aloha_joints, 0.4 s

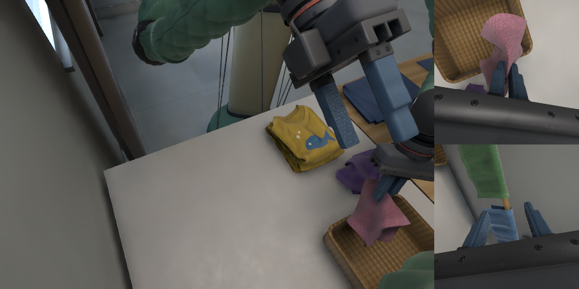R joints 41 13 -31 109 27 -75 -77, 874 26 517, 73 47 -50, 43 25 87, 56. L joints 26 34 -34 106 32 -85 35, 786 239 196, 39 -6 -92, -5 -100 5, 8. Torso joints 935. Base. Camera 1041 -117 716, -56 -4 -83, -10 99 2
[0.446, 0.601, -0.592, 1.842, 0.561, -1.480, 0.609, 0.07, 0.710, 0.222, -0.534, 1.903, 0.473, -1.304, -1.349, 0.51, 0.935, 0.000, 0.000, 0.000]

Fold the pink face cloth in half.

[0.573, 0.531, -0.744, 1.787, 0.580, -1.605, 0.456, 0.07, 0.711, 0.222, -0.534, 1.904, 0.473, -1.306, -1.349, 0.51, 0.934, 0.000, 0.000, 0.000]
